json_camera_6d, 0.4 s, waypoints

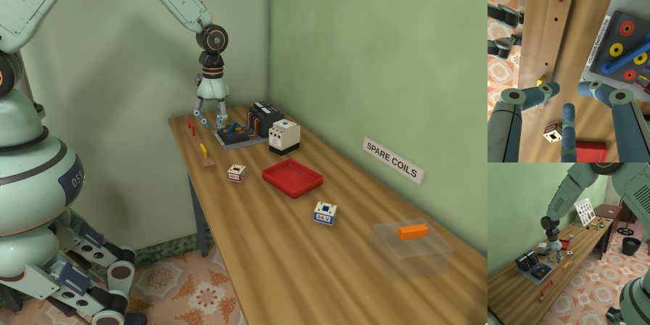R -91 -120 940, -2 86 51, 99 -5 12, 28, tips 0 -22 146, 19 11 146, -19 11 146. Base. Camera 462, -5 -86 -51
{"arm": {"position": [-0.091, -0.120, 0.940], "rotation": [-0.125, -0.504, 0.854, 0.992, -0.048, 0.117], "gripper": 0.028, "thumb": [0.000, -0.022, 0.146], "index": [0.019, 0.011, 0.146], "middle": [-0.019, 0.011, 0.146]}, "base": [0.000, 0.000, 0.000]}

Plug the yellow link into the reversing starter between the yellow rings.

{"arm": {"position": [-0.119, -0.070, 0.907], "rotation": [-0.330, -0.467, 0.821, 0.944, -0.143, 0.298], "gripper": 0.028, "thumb": [0.000, -0.022, 0.146], "index": [0.019, 0.011, 0.146], "middle": [-0.019, 0.011, 0.146]}, "base": [0.000, 0.000, 0.000]}
